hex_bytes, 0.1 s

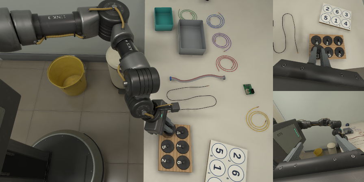R -93 437 -95, -16 7 99, 99 8 15, 110. L 125 750 196, 56 81 -15, -26 0 -96, 13. Camera 844, 0 91 42, 100 0 0

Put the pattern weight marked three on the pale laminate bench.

8008008008008008000007D97AA7D28227F97D4FFE
